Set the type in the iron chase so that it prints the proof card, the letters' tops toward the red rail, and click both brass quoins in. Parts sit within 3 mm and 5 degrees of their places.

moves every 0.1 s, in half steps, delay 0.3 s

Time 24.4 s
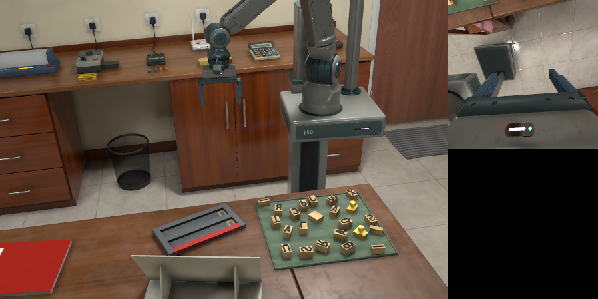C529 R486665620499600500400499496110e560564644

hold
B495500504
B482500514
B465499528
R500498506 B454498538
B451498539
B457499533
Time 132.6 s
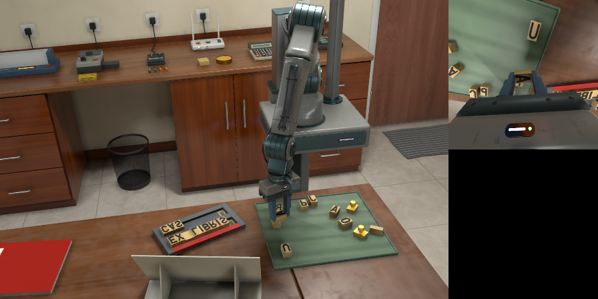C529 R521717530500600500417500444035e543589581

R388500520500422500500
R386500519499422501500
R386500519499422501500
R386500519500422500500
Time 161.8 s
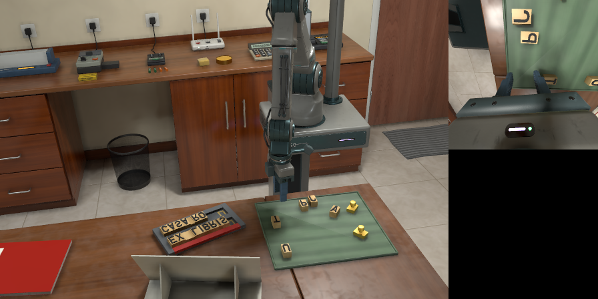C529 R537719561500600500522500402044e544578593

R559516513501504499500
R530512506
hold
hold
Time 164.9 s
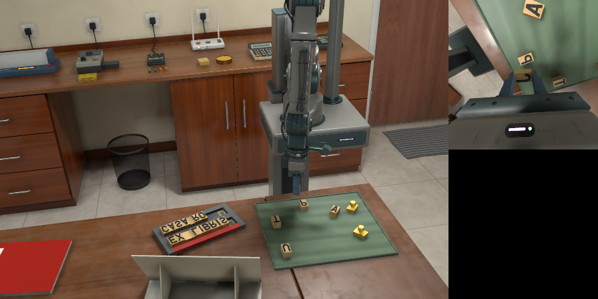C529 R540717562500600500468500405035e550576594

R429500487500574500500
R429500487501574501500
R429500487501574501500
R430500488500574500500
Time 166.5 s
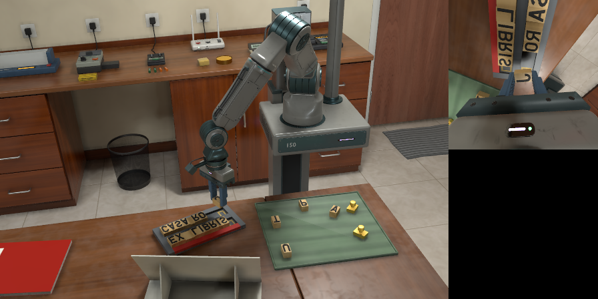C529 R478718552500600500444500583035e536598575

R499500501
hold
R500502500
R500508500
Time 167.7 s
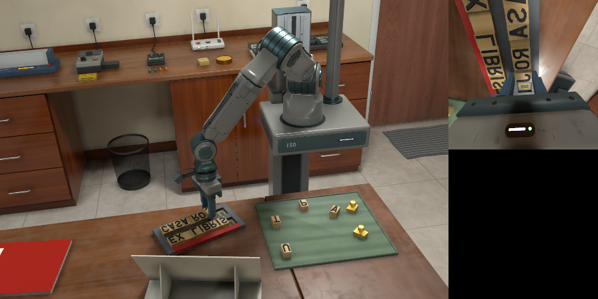C529 R474727551500600500452500588035e531605571

hold
R500502500500500500510
R500502500500500500509
hold
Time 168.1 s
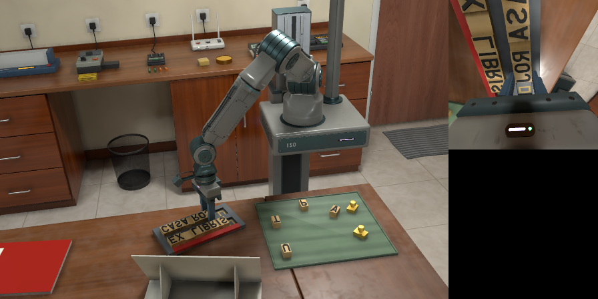C529 R473729551500600500452500588035e531605571

hold
R503486500
R508462500
R534450501500488500500e537462512
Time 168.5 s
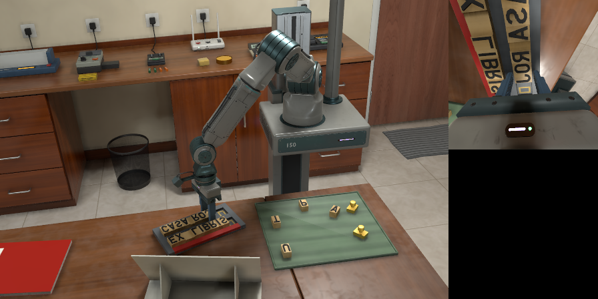C529 R473729551500600500452500588044e530606571

R572458500500468500500
R600474499500448500500
R610488500501434499500
R611496503501428499500
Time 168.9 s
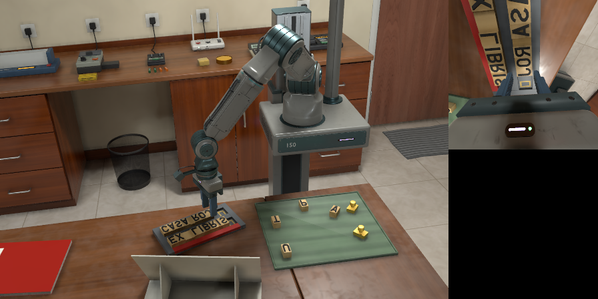C529 R478722551500600500447500585044e538598574

R610500500500428500500
R610500500500428500500
R609500501500428500500
R609500501500428500500
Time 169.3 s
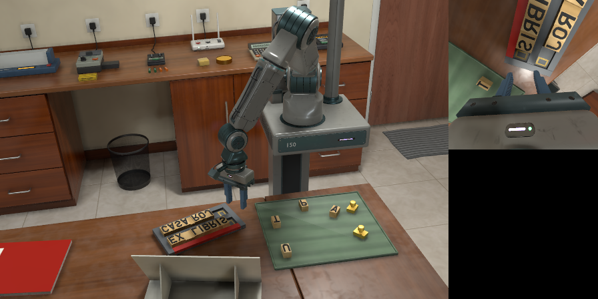C529 R501719551500600500413500550044e547588580

R609500501500428500500
R610500500500428500500
R610500500500428500500e550490513
R610500500500428500500
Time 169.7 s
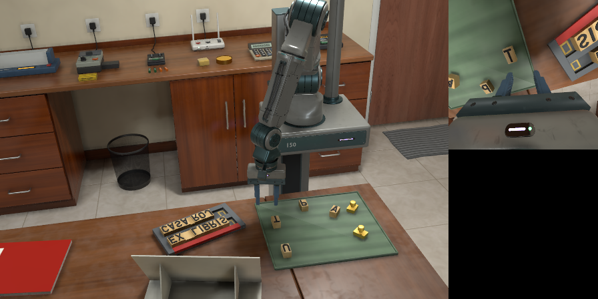C529 R525719550500600500400500499044e555583584

R609500501501428499500
R605502500501430499500
R599504501500436500500
R585510501500450500500
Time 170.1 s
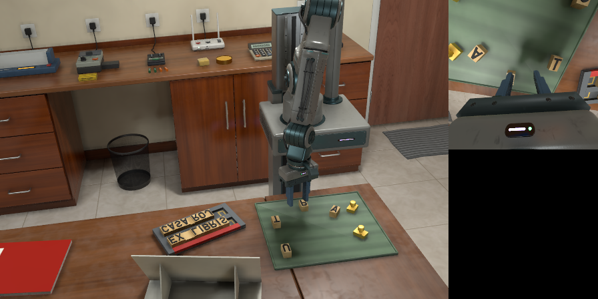C529 R549720550500600500415500447044e565581587

R564516501500470500500
R538514499500486500500
R517508499
hold
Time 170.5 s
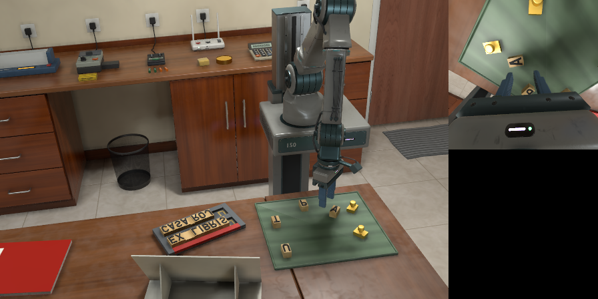C529 R568721550500600500444500417044e573582587

hold
hold
R499508499
R499518499
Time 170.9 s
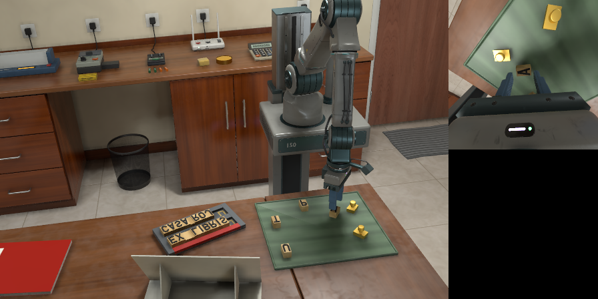C529 R572723550500600500447500415044e575583586

R499526499
R499526499
R499520499
R499514501
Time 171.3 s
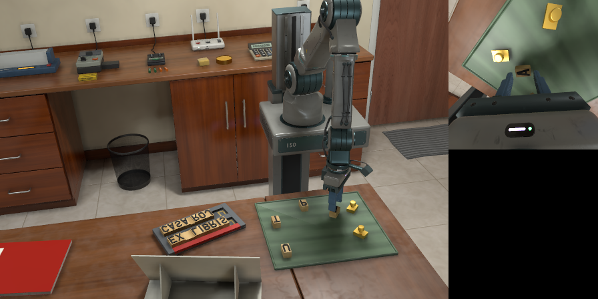C529 R572725550500600500447500415044e574585584

R500508500
R500504500
hold
hold
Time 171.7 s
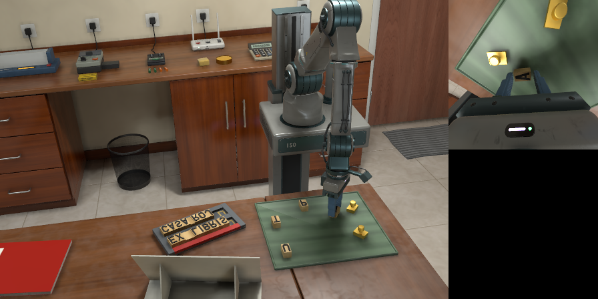C529 R571729550500600500447500415044e574588581

R500500500500498500483
hold
hold
hold
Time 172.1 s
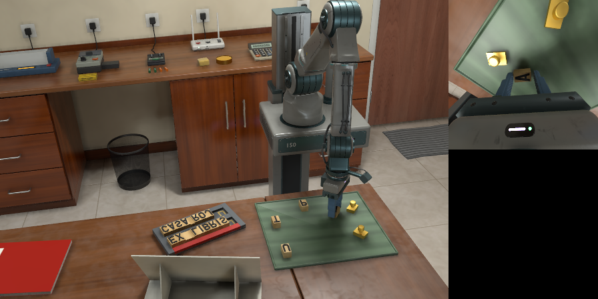C529 R571729550500600500447500415041e574588581

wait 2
R499472501
R493446502500504500500
R459438504500516500500
R422450503500532500500
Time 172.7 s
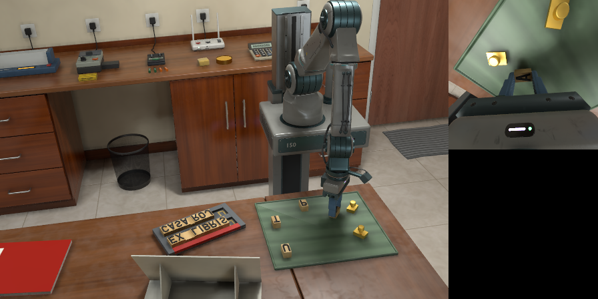C529 R571728550500600500448500415035e574586582

R401468502501552499500
R397486504501566499500e463494502
R395496503500572500500
R395500503499574501500
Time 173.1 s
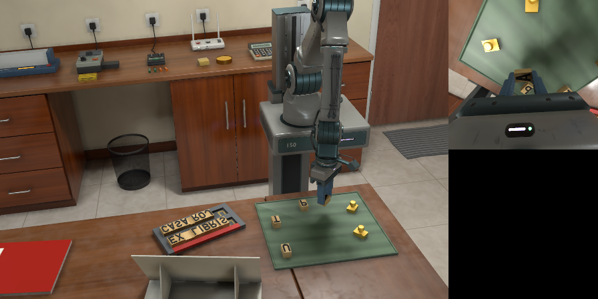C529 R558717550500600500430500429035e567579590

R394500504501574501500
R394500504501574501500
R395500503500574500500
R395500503500574500500
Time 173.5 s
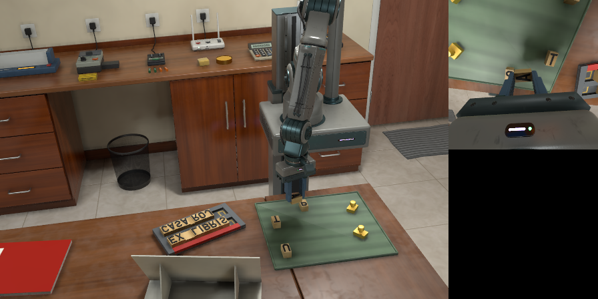C529 R535716552500600500403500476035e559580588

R394500504500574500500
R395500503499574501500
R394500504499574501500e470532473
R395502503500572500500e469536469
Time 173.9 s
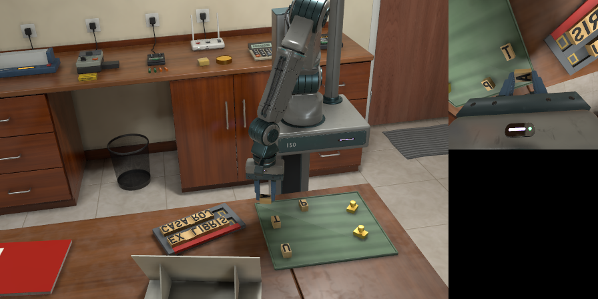C529 R512716552501600500405500530035e551584584

R400506501500570500500
R405510504501564501500
R427518504501544501500
R450524501499524501500
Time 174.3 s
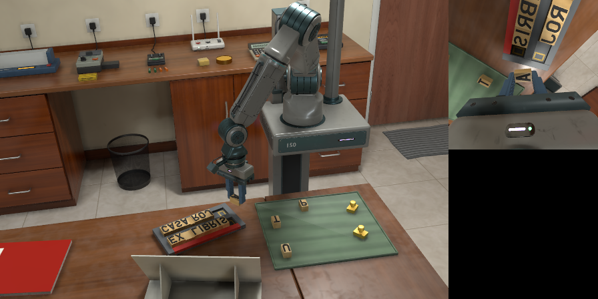C529 R490717553500600500434500575035e543591578

R475516501499510501500
hold
hold
hold
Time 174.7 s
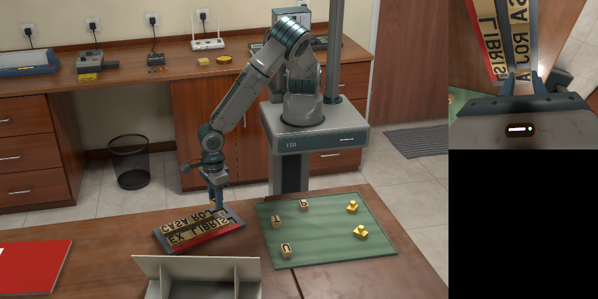C529 R478721554500600500453500588035e537598574

R501508499
R501516499
R501524499
R500526500
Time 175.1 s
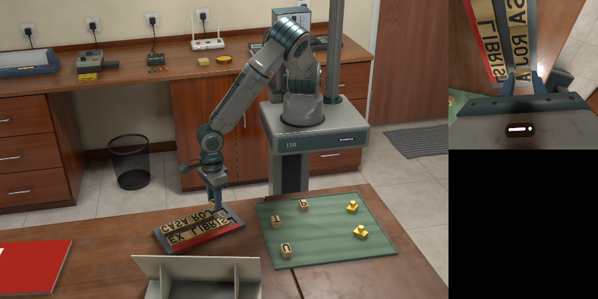C529 R479721554500600500453500588035e537598574

R499524499
R499520499
R497516497
R497510497
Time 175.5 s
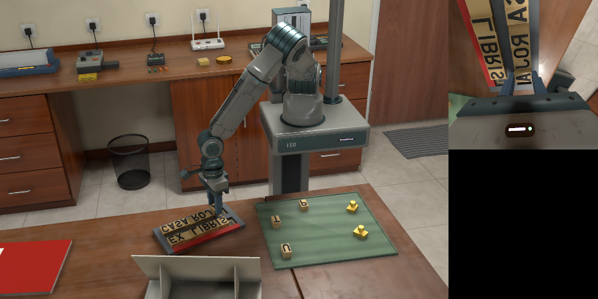C529 R479727554500600500452500588035e535601572

hold
hold
R500500500500498500510
R500500500500498500509
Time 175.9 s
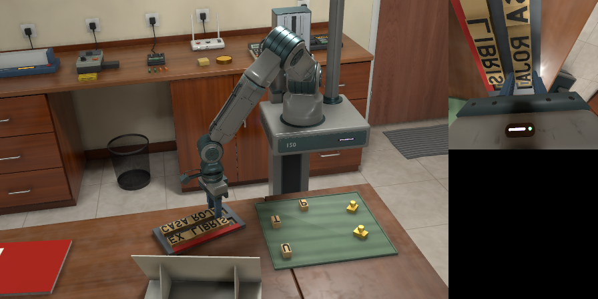C529 R478729554500600500453500588035e534603572

R499500499500500500500
hold
R500496500
R506474500
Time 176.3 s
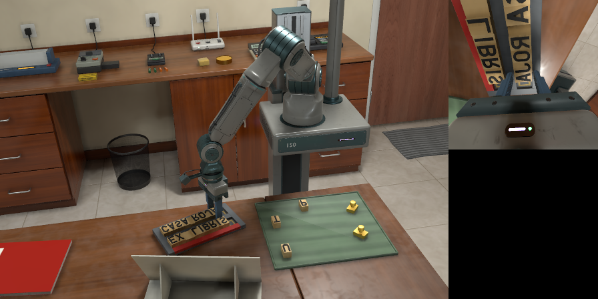C529 R478729553500600500452500588044e533603572

R520454496
R559454486500498500500
R595468475500494500484e577466507
R616484470500490500500e584474506
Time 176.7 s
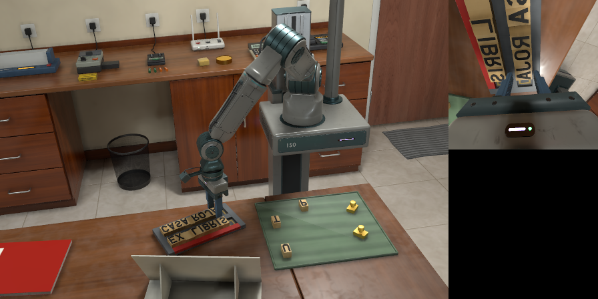C529 R480724553500600500452500588044e536600573

R622494470501490499500
R620498468501488499500
R621500467500488500500
R623500468500488500500
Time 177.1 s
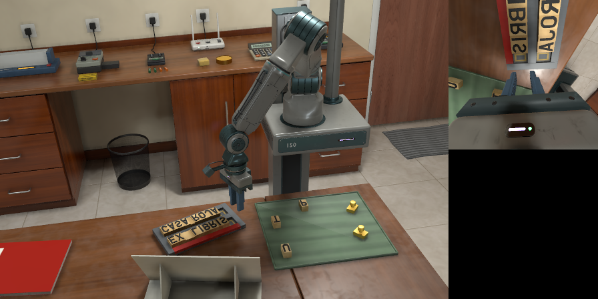C529 R502719547500600500447500585028e553593575

R623500468500490500500
R621500467500490500500e580502510
R621500467500488500500e578504511
R620500468501488499500e574508513
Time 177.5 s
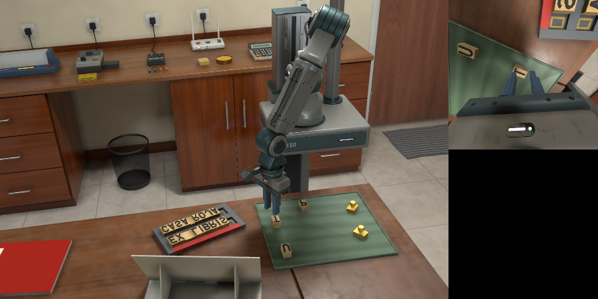C529 R528719539500600500440500580028e569591577

R620500468501490499500e572510516
R620500468500490500500e569512516
R620500468499488499500e566514516
R610502470499490499500
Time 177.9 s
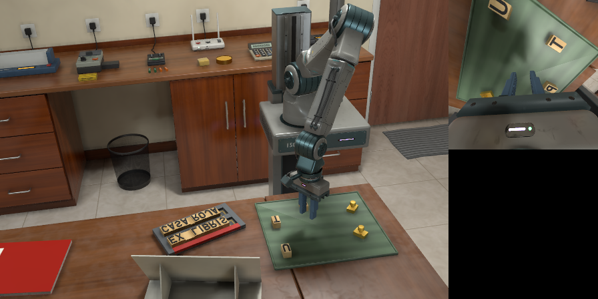C529 R554719532500600500434499575028e586593580

R596508474500492500500
R574512481
R553516486500498500500
R526512492
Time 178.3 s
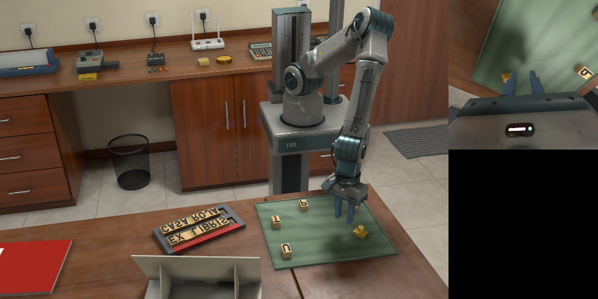C529 R578720526500600500428500570028e599597583

hold
hold
R499498501
hold
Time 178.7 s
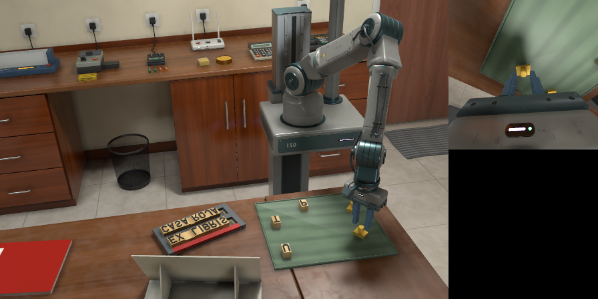C529 R585723523499600500428499569028e603600582

hold
R500508500500498500500
R501516501
R501522501
R500522500
